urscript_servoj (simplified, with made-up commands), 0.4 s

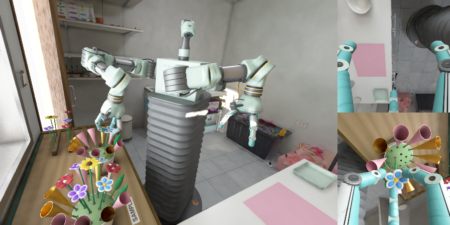R joints 100 18 -104 100 -123 114 -48, 480 -102 253, 2 -27 -96, 0 -96 27, 34, tips 0 -25 146, 22 13 145, -22 12 145. L joints 93 -11 72 139 31 123 97, 254 402 324, 0 0 -100, 0 -100 0, 142, tips 0 82 147, 71 -41 147, -71 -41 147. Torso joints 453. Base. Camera 885 423 591, -81 -46 -36, -52 85 8
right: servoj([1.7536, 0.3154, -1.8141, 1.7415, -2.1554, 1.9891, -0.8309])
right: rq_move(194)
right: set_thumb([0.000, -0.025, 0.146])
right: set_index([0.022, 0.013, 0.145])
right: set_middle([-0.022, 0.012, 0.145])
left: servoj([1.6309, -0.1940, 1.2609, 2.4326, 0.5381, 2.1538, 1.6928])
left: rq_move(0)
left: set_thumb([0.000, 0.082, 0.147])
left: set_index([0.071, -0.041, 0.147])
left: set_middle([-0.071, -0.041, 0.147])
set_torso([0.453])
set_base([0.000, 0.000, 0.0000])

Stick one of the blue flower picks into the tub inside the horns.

right: servoj([1.7056, 0.3316, -1.8366, 1.7474, -2.1871, 1.9496, -0.8101])
right: rq_move(220)
right: set_thumb([0.000, -0.013, 0.141])
right: set_index([0.004, 0.004, 0.138])
right: set_middle([-0.004, 0.004, 0.138])
left: servoj([1.6309, -0.1955, 1.2602, 2.4321, 0.5372, 2.1545, 1.6944])
